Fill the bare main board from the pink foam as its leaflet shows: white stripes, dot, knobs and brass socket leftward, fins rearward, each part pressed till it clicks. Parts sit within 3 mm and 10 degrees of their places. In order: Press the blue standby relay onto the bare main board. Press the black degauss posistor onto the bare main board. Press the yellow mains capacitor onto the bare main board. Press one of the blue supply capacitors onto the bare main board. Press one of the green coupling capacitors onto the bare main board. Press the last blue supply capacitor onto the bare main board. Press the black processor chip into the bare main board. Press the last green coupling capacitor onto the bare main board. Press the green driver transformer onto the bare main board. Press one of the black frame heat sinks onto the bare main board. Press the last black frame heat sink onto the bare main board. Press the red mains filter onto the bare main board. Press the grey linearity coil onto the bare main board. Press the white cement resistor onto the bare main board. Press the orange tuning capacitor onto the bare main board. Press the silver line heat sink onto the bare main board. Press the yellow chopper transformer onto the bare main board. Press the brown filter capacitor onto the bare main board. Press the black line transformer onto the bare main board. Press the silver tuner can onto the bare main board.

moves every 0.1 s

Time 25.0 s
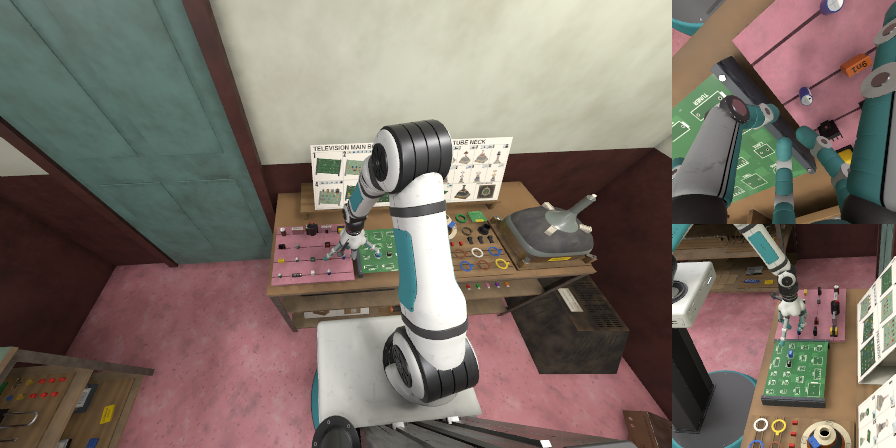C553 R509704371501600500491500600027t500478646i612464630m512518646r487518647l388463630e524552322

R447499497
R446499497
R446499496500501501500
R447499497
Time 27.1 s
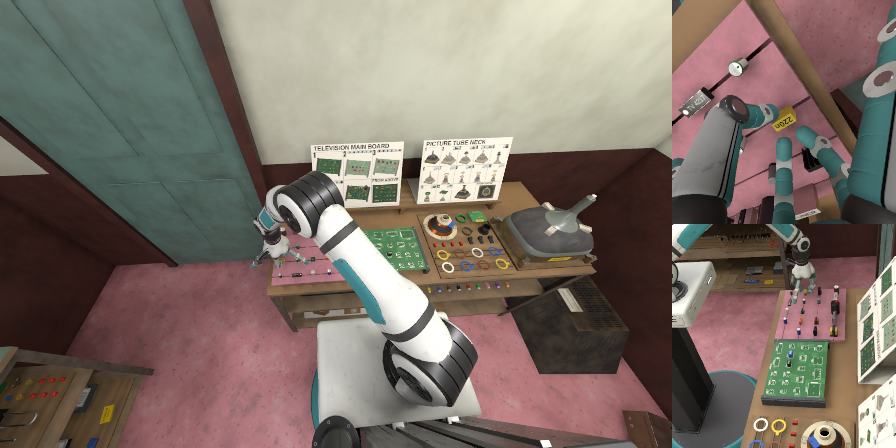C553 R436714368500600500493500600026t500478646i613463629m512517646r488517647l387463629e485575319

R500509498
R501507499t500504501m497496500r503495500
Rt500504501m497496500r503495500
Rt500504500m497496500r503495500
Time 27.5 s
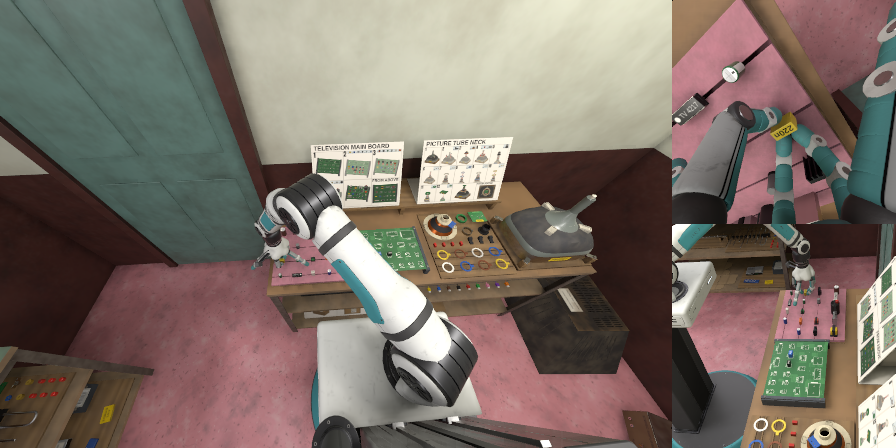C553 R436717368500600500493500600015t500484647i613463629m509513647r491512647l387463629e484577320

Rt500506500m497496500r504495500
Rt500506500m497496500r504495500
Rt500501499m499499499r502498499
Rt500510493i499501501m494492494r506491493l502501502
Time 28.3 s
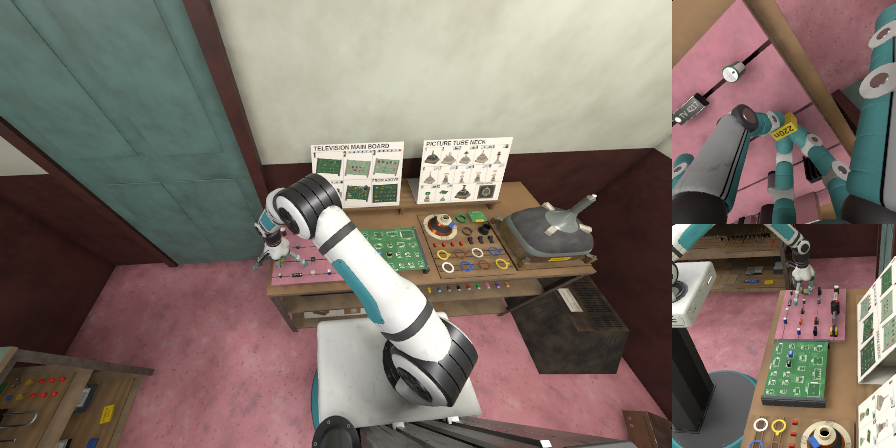C553 R436717368500600500493500600007t500487646i606465635m506509646r494509647l394465635e484577320

R503490499t500523484i494502505l506502505
R512482500i494502505l506502504
R522477501l506502504
R537475501l506502504
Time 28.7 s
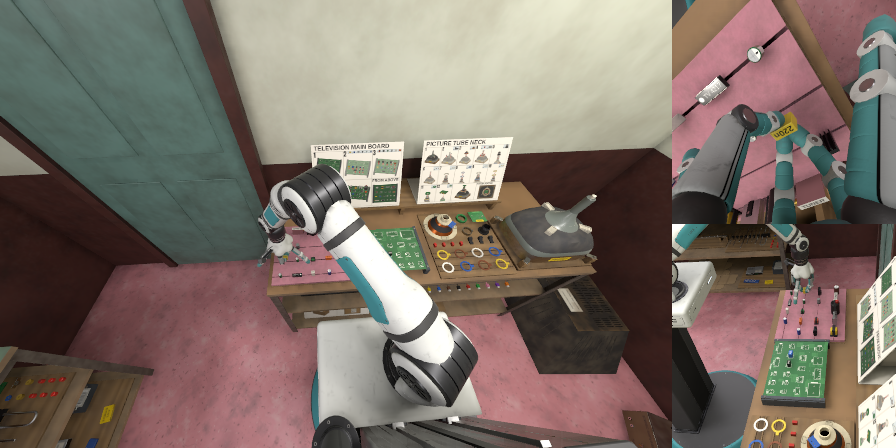C553 R441711368500600500493500600007t500487646i601467639m506509646r494509647l400467639e488571319

R548478501l507502504
R555486502
R556494502
R557498501r512480484l504502502
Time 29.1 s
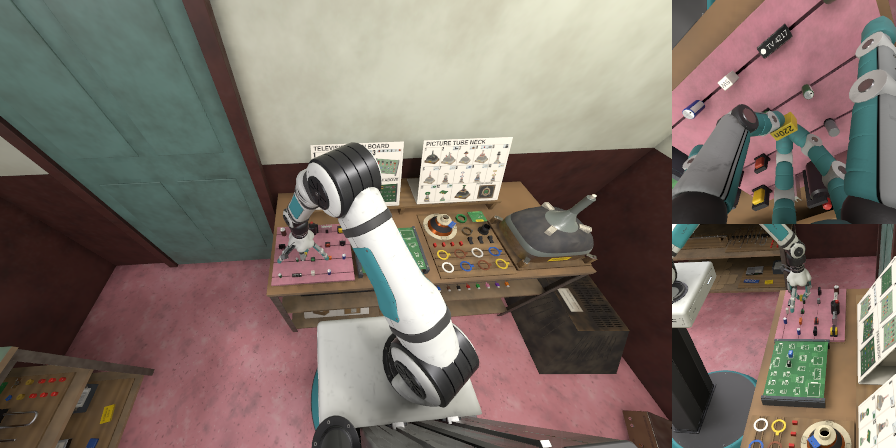C553 R462705369499600500493500600007t500487646i600467640m506509646r494509647l407469643e499561319

R557499501
R557499501
R557499502
R557499502
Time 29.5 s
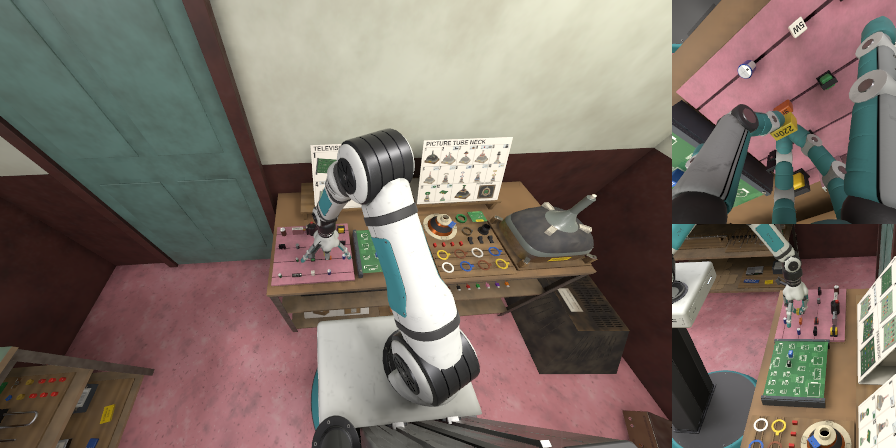C553 R486705370499600500493500600007t500487646i600467640m506509646r494509647l409471645e511556321

R557499502
R557499502
R556499502
R555501501
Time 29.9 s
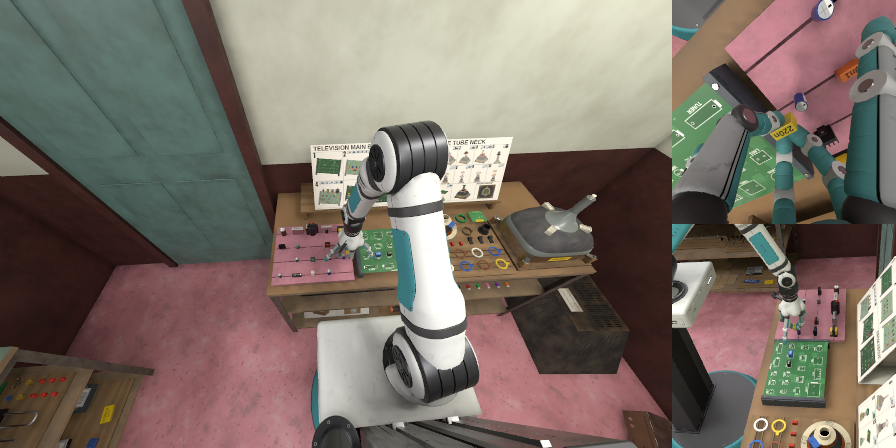C553 R513705371499600500493500600007t500487646i600467640m506509646r494509647l410471645e524553323

R552503501m489483487l501500501
R542507501
R529510501
R515508500
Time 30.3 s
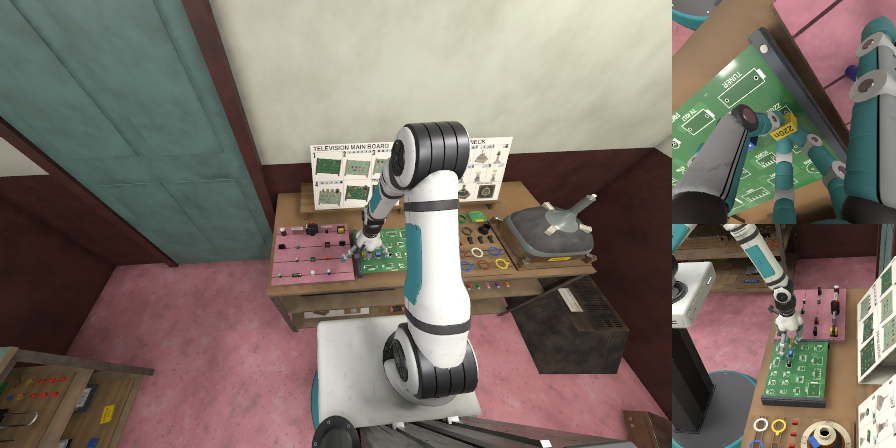C553 R528708371499600500493500600007t500487646i600467640m506509646r494509647l410471645e533554326

R506505500r511479484l500500499
hold
hold
hold
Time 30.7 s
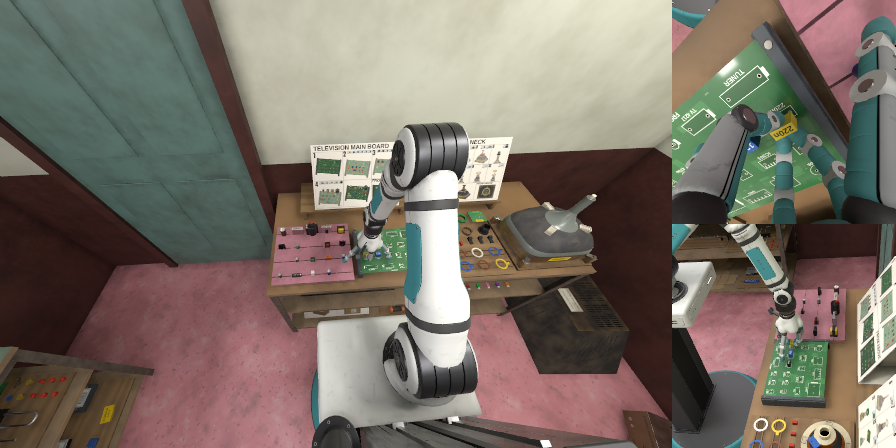C553 R529709372500600500493500600007t500487646i600467640m506509646r494509647l411471645e534555327

R501500499500499500500
R501502499
R501504499500499500500
R501504499
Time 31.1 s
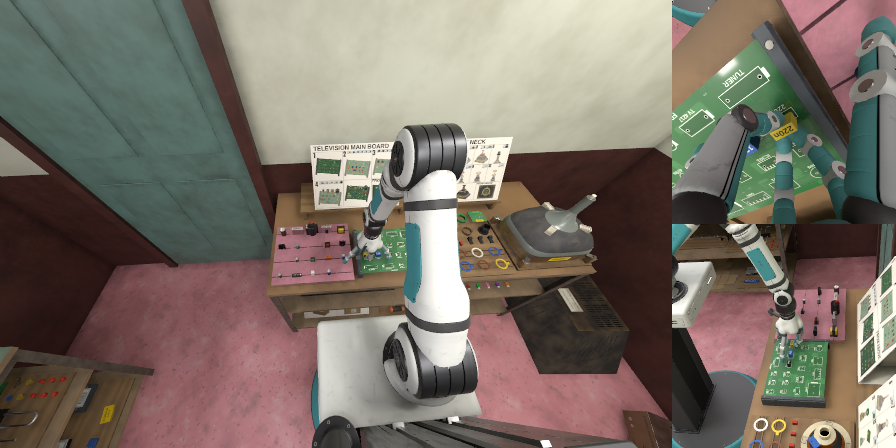C553 R529711371500600500491500600007t500487646i600467640m506509646r494509647l410471644e533556328

R501505499
R501505499
R501506499
R501508499
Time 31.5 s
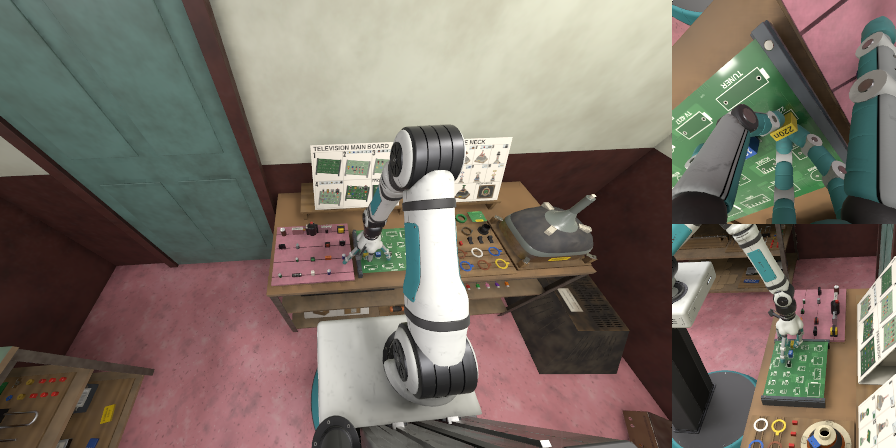C553 R529712372500600500491500600006t500487646i600467640m506509645r494508646l410471644e533557329

hold
R501506499m488483487r513482485l501500501
R501502499
R501498499
R501497499
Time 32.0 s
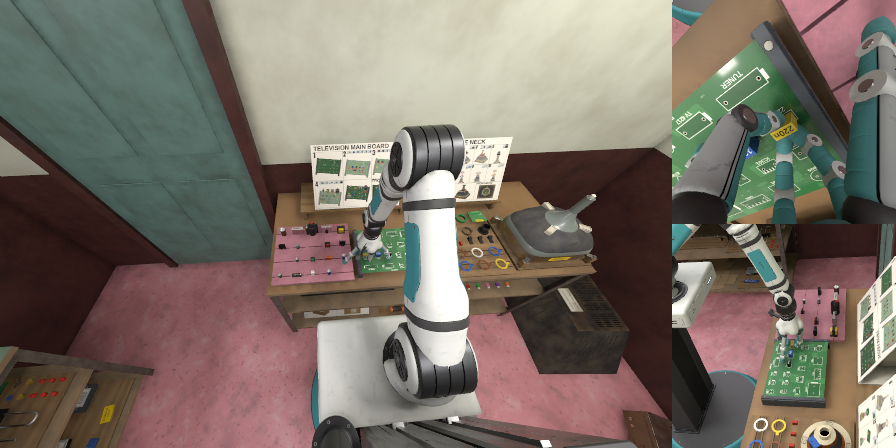C553 R529711372500600500491500600007t500487646i600467640m506509646r494509646l411471645e533557329

hold
hold
Rt500512493m493491494r507490493
R501497499t500499500m500499500r500499500
Rm500501500r500501500
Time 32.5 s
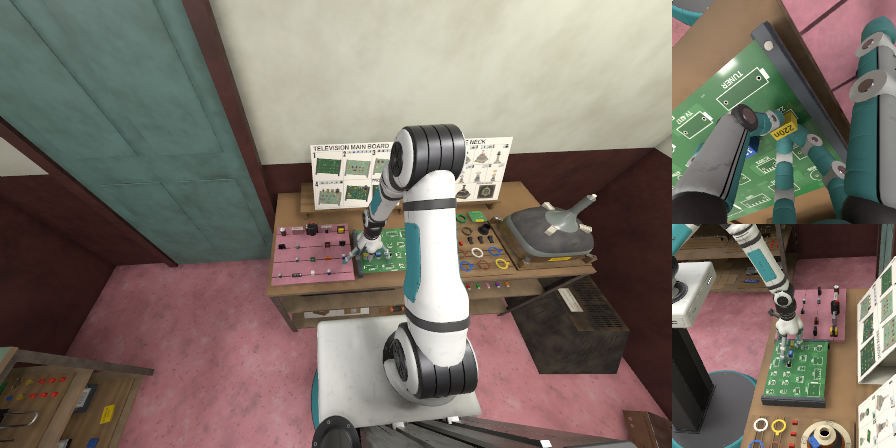C553 R529711371500600500491500600009t500486646i600467640m507510646r494510647l411471645e533556328

R501496499m500500499r500500499
R501494499t500500499m500500499r500500499
R501492499m500500499r500500499
R498488499t500496499i501500499m503504499r497504499l498499499
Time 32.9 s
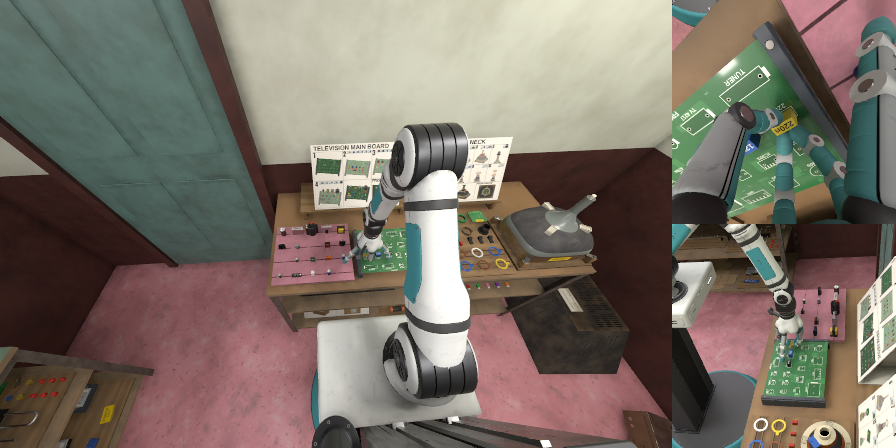C553 R529709371500600500491500600012t500485646i600467640m508511646r493511647l411471645e534555327

R493484500t500491500i507498495m506508500r493509499l488496493
R481486501i510497492m507508501r493509500l482494489
R469492500500501500500t500495501m505505501r495506501l482494488
R459502501i507498494l488496491
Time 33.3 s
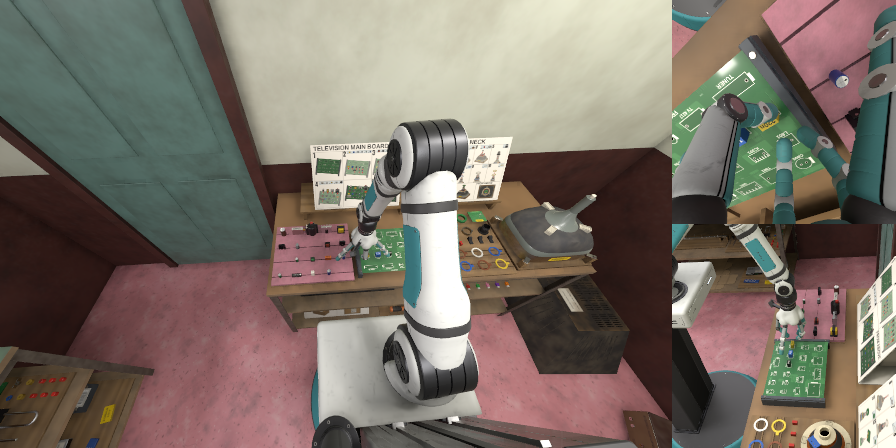C553 R521704372500600500492500600031t500476646i608465634m514519646r487519646l395466636e529552324

R456510502i505498496m500501500l493498494
R464515501l496499496
R476515500500501501500l497499497
R488511499i501500499
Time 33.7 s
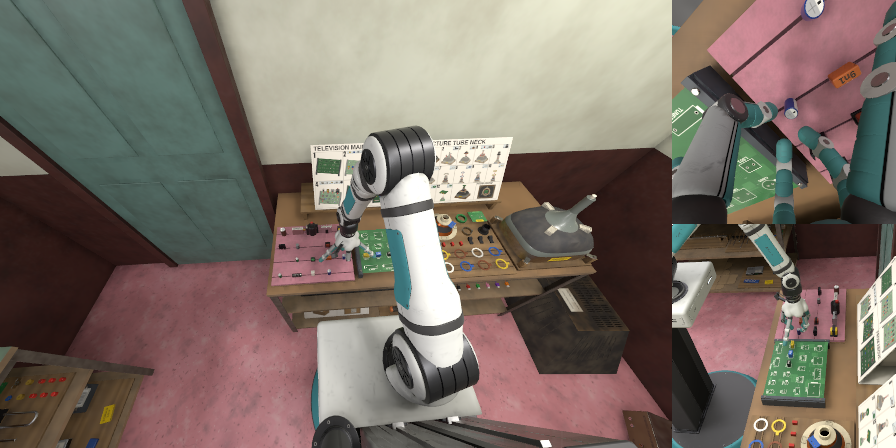C553 R506710372501600500493500600032t500476647i611464631m514519647r486520647l389464630e520557326

R496505500
R500502499i502499498
hold
R501499499
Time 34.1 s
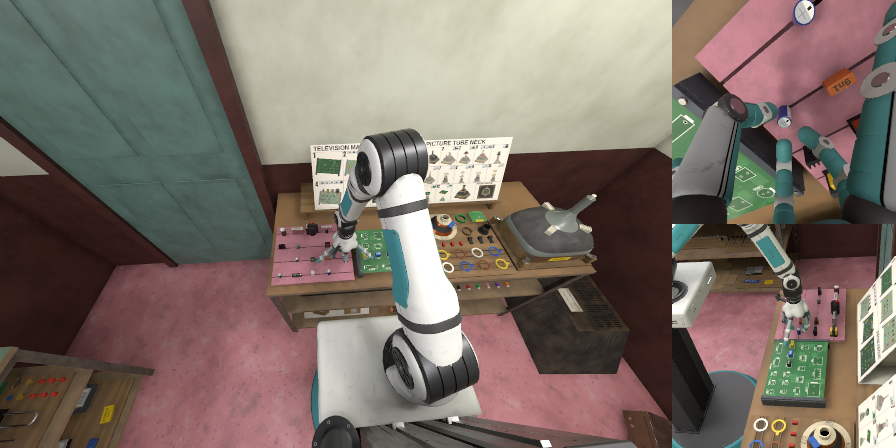C553 R505712372500600500493500600032t500476647i612463630m514519647r486520647l388463629e519559327

Ri501500499
R501500499t500502500m499499500r501498500
R501504499t500505500m497496500r503496500
R500508498t500505500r503495500
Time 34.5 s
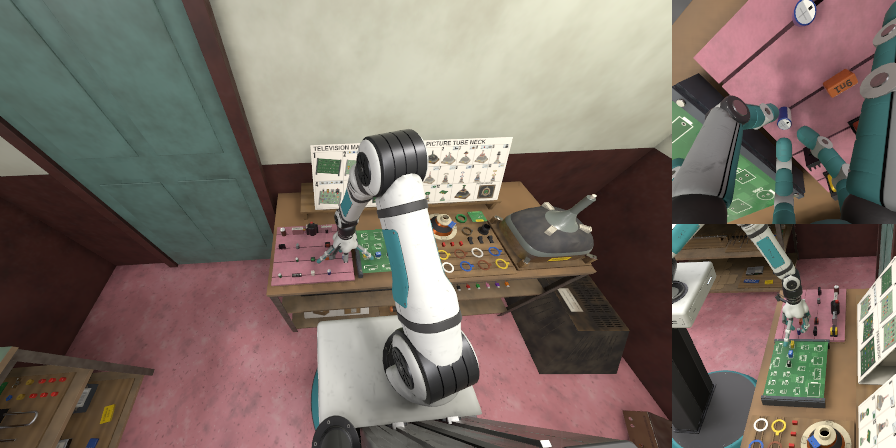C553 R505713372500600500493500600027t500479647i611464631m512518647r487518647l388463629e519559328

R500509498t500505500m497496500r503495500
R501508499t500505500m497496500r503495500
Rt500505500m497496500r504495500
Rt500505500m497495500r504495500
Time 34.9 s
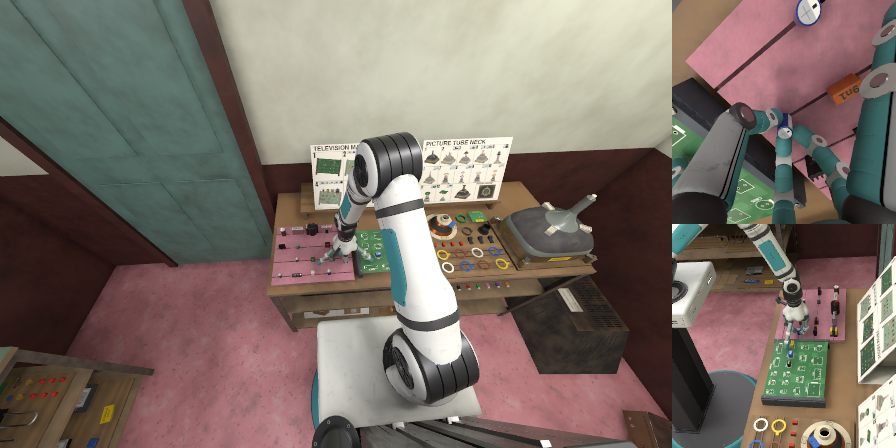C553 R505716372500600500493500600015t500485647i611464631m509513647r491512647l388463629e519561330

Rt500505500m497495500r504495500
Rt500501499m499499499r501498499
Rt500510494i500500499m494492495r506492494l502501502
Rt500519487i498501502m490486489r511485488l505502505
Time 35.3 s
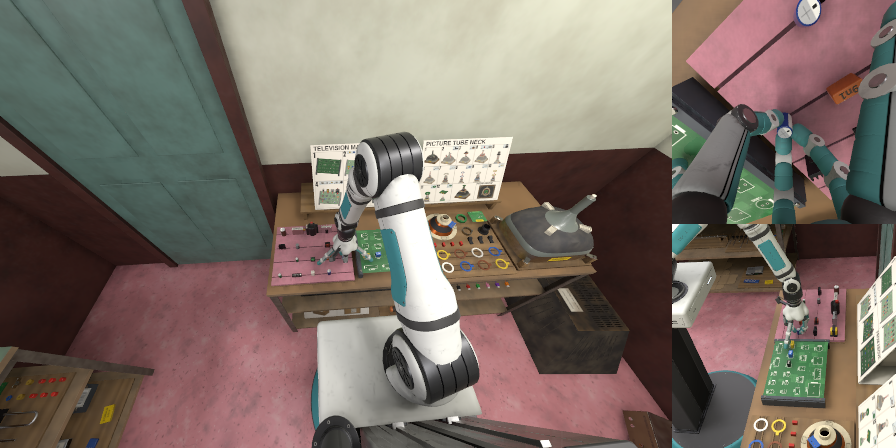C553 R505716372500600500493500600011t500486647i610464632m508512647r492510647l388464630e519561330

Rt500525482i495502504m487482485r514481484l506502505
Rt500524483i494502505m487482485l506502505
Ri494502505l506502505
R500496499i494502505l506502505
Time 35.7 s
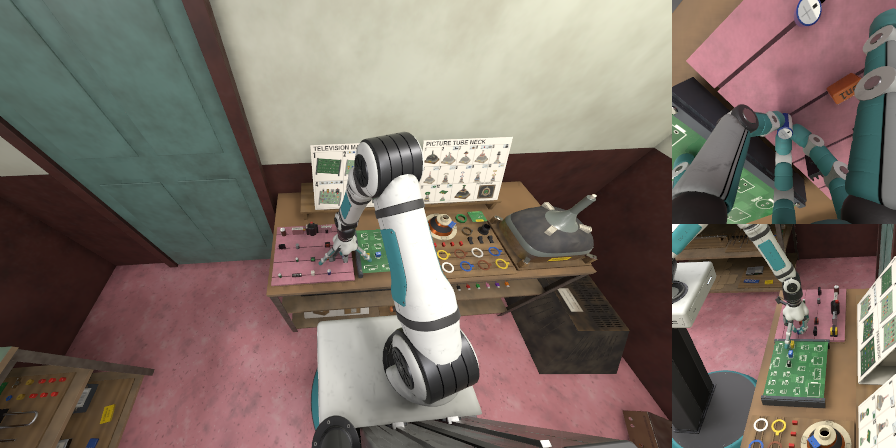C553 R505716372500600500493500600009t500487646i603467637m508511646r493509646l393465635e519561330

R501491499i496501503l506502505
R504483499l506502505
R509475500
R522472500
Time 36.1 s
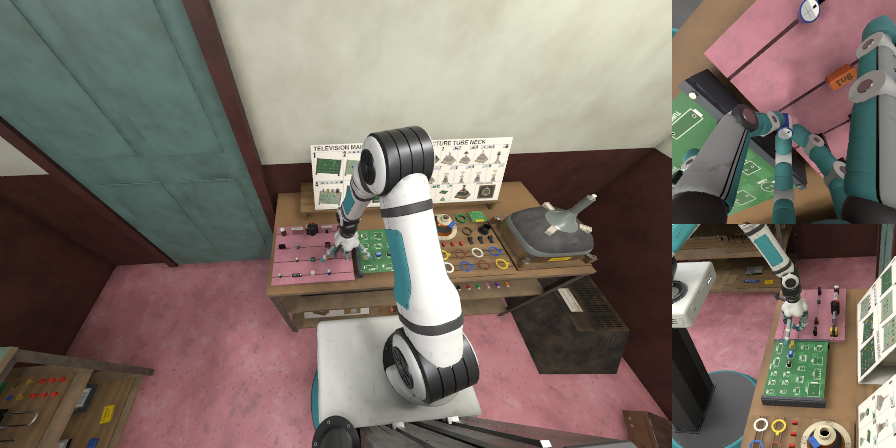C553 R507708372500600500493500600009t500487646i601467640m508511646r493509646l400468640e521557326

R535473500
R546481500
R552489501
R555496501
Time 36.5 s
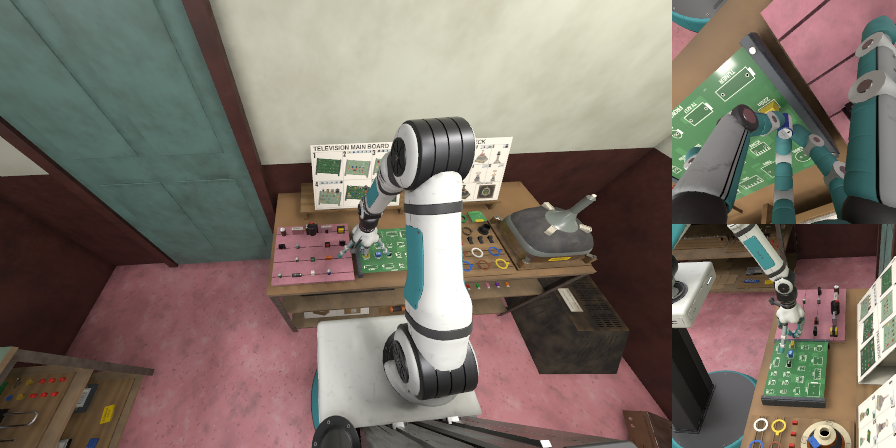C553 R527701373499600500493500600009t500487646i600467640m508511646r493509646l402468641e532550322

R556498501
R556500500
R555500500
R554500500
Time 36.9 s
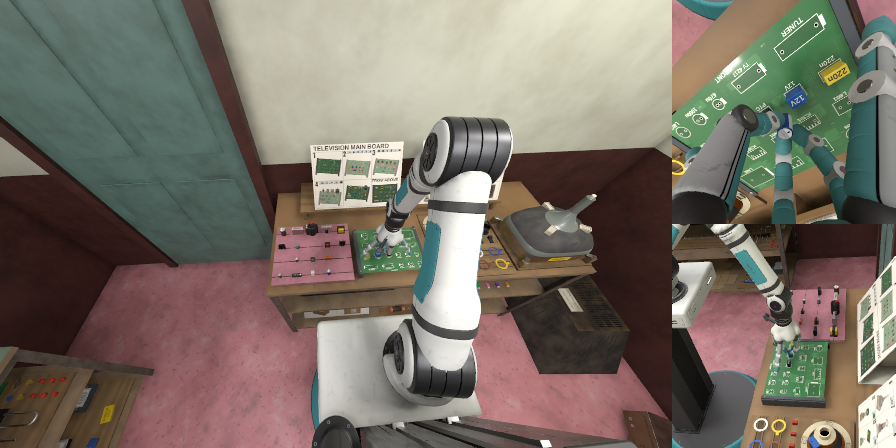C553 R547701373499600500493500600009t500487646i600467640m508511646r493509646l402468641e544550322

R550500501
R539504501
R527508500
R514513499
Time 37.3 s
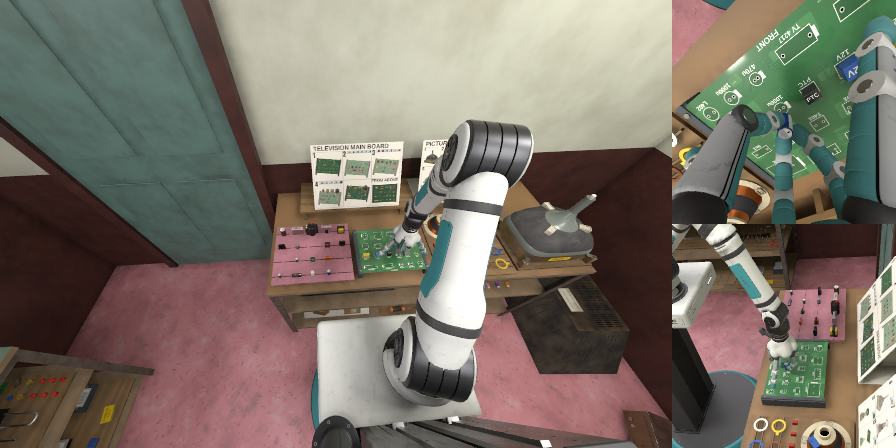C553 R565704374499600500493500600009t500487646i600467640m508511646r493509646l402468641e553552323

R505514499
R501511499
R500506500
hold
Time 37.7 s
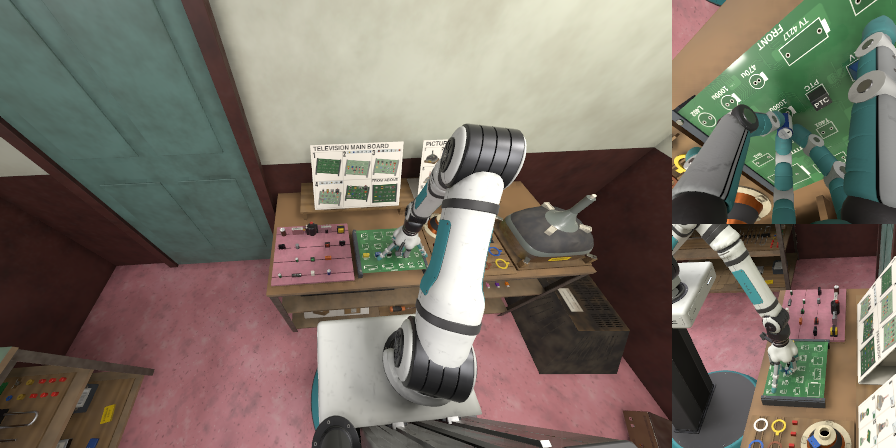C553 R565708374500600500493500600009t500487646i600467640m508511646r493509646l402468641e554556326

R500500499
hold
hold
R500500499500497500500
R501502500500495500500
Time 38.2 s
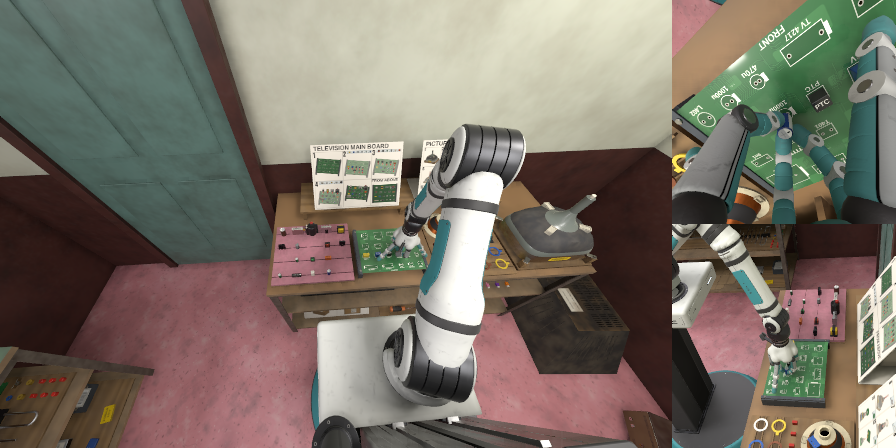C553 R565708374500600500490500600009t500487646i600467640m508511646r493509646l402468641e554556326

R501503500
R500504499
R500505499
R500507499
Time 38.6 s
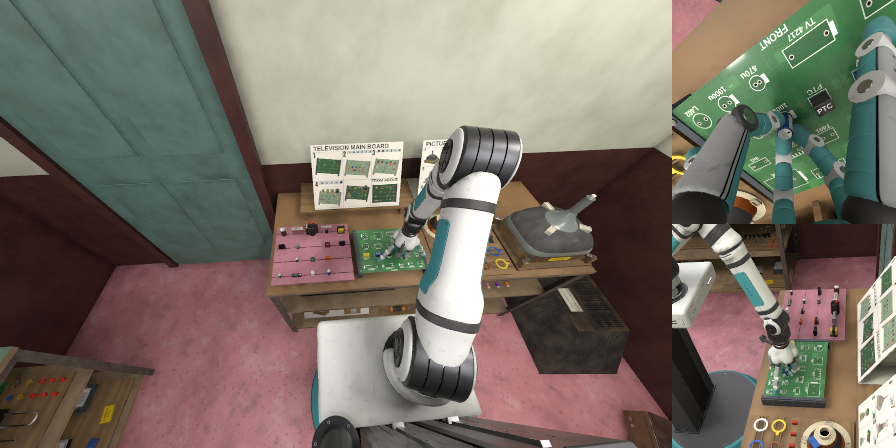C553 R565710374500600500489500599009t500487646i600467640m508511646r493509646l402468641e555557328

R500506499t500523484i499500500m488481485r514483485
R500508499
hold
R501506499i496501502m487482487r513482486
R501502499i494502503
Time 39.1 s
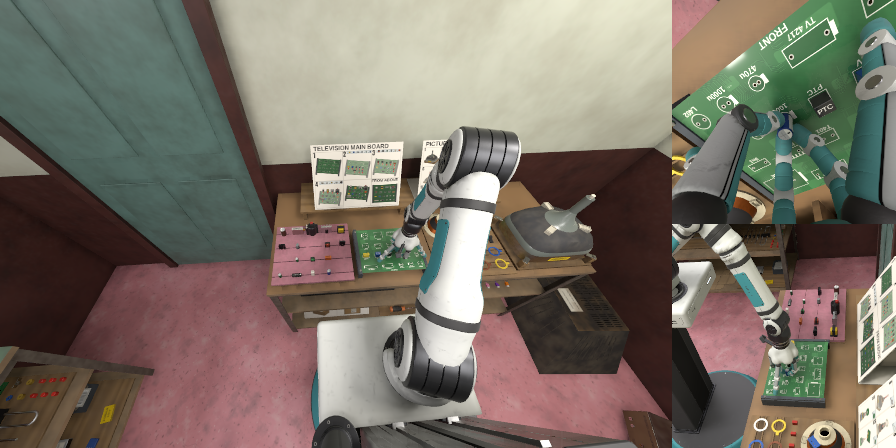C553 R566711374500600500489500599009t500487646i598468640m508511646r493509646l402468641e555558329

R500498499
R500498499i495502503m487482486
R501498499i495502503r514482485
hold
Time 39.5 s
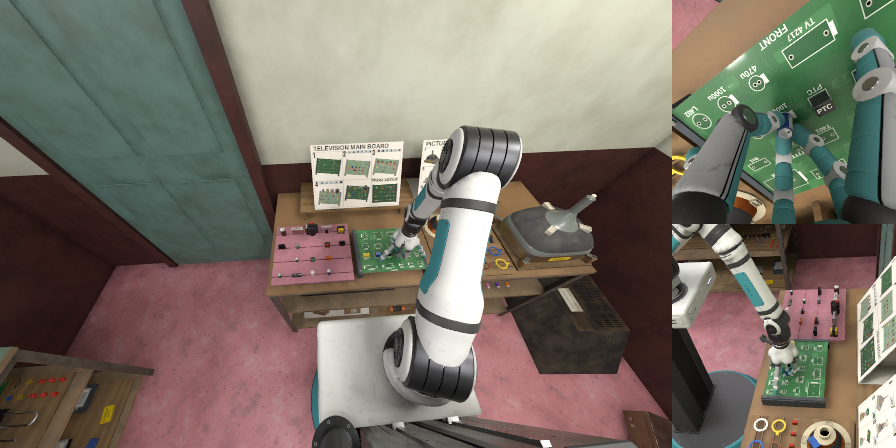C553 R565710374500600500489500599009t500487646i592470644m508511646r493509646l402468641e555557327

hold
Rt500512493i500500499m493490493r507490493
R500497499t500499500i502499499m500499500r500499500l499500500
Rm500501500r500501500
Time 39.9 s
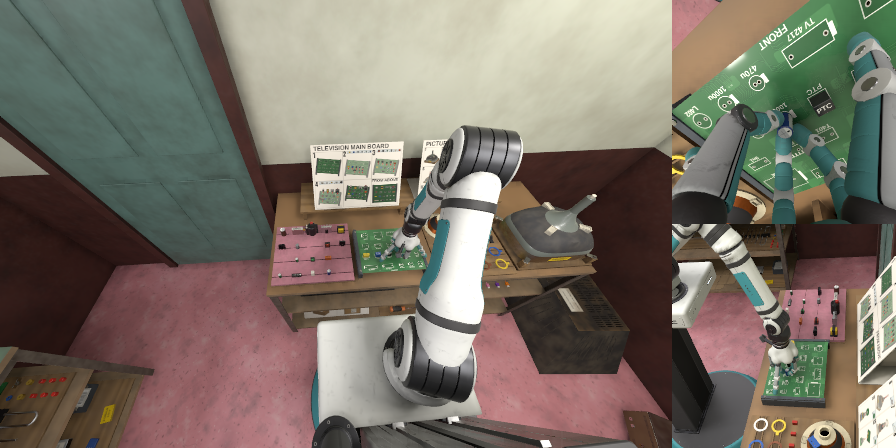C553 R565710373500600500489500599011t500486646i590471645m508512647r492510647l402468641e555557327

R501496499m500501500r500501500
R501494499t500500499m500500499r500501499
R500492500m500500499l501500501
R500488500t500495499i501500499m502503499r497504499l500500501
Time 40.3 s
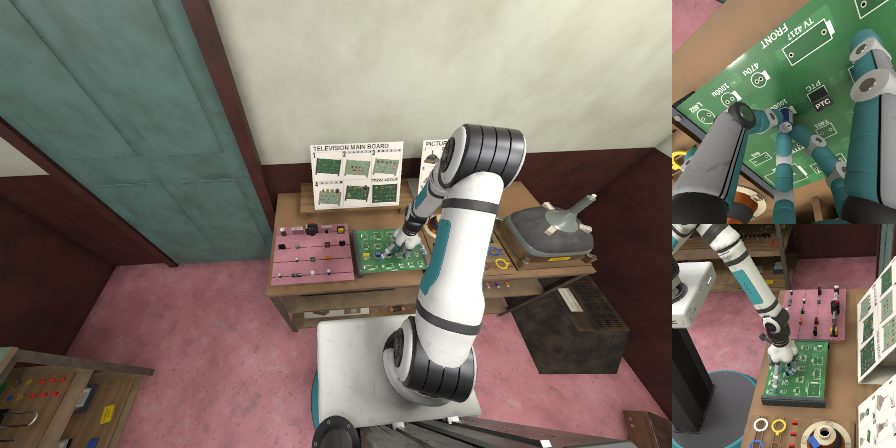C553 R565707374500600500489500599014t500485646i592470644m509513647r492511646l401468641e554556326

R498484499t500491500i511497493m505506499r495507500l493497495
R491486498t500493500i513496492m504505500
R481491498t500497501i515495490l489496491
R467495498i511496491
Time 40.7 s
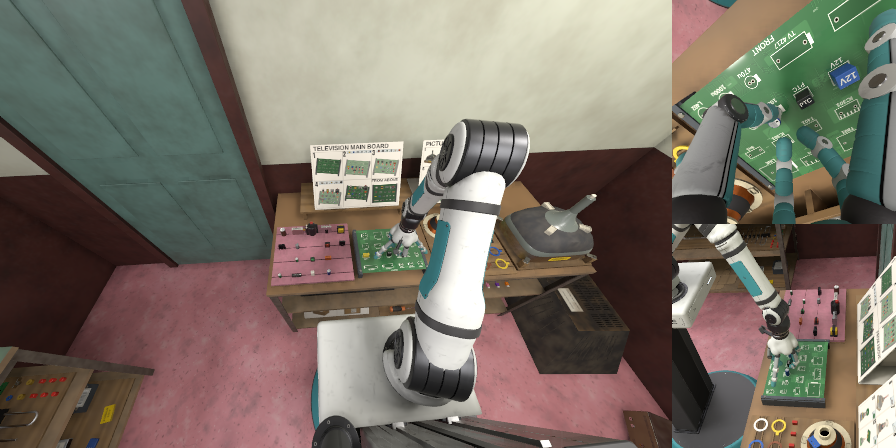C553 R560702373500600500489500599028t500477646i606466635m513518646r487518646l393465635e551552323

R456498498i508497493
R449499497500501500500l496499496
R446499497i503499497l497499497
R446499497
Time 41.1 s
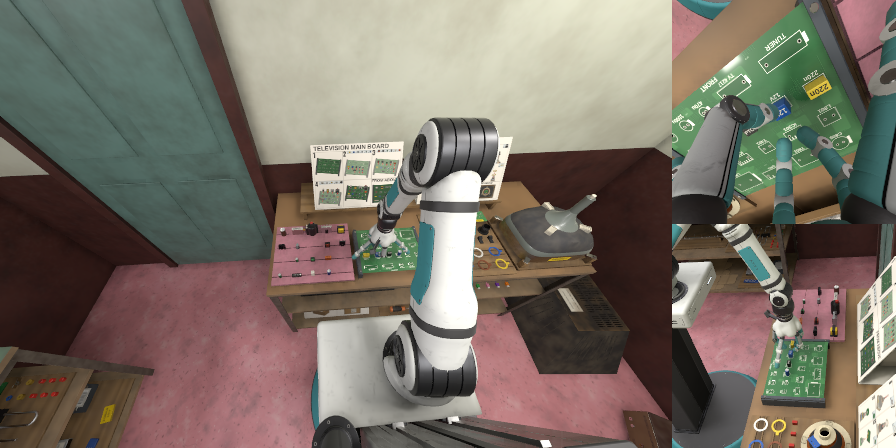C553 R538702373501600500490500599028t500478646i612463630m513518646r487518646l388464630e540551323

R446499496i501500499
R446499496
R446499497500501501500
R446500497
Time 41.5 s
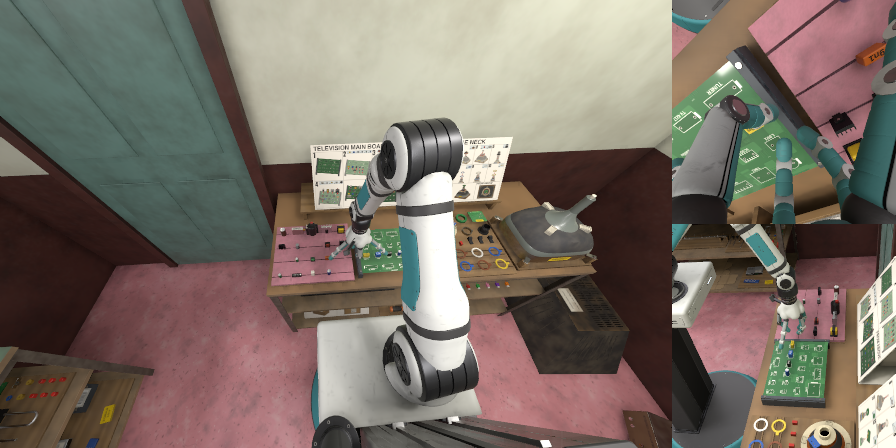C553 R518702372501600500490500600028t500478646i612463629m513518646r487518646l388463629e528551322

R446500497
R447499497
R447499497500501501500
R447499497
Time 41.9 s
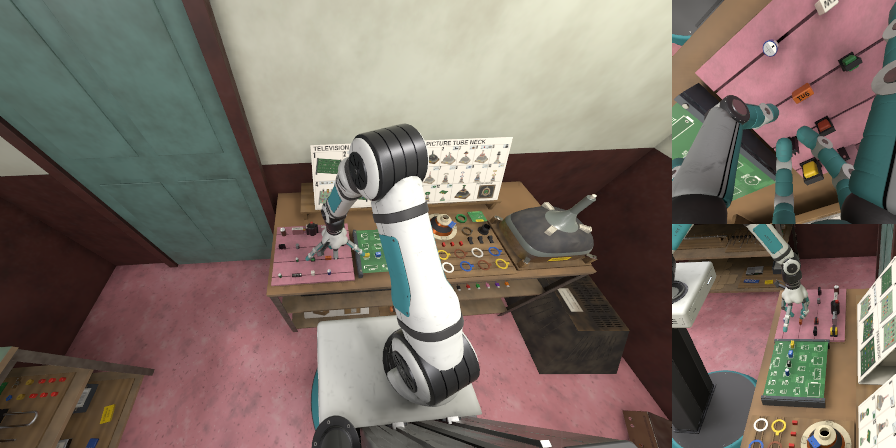C553 R494702371501600500491500600028t500478646i613463629m513518646r487518646l388463629e515553321

R447499497
R447501497
R446504497
R448510497500501501500
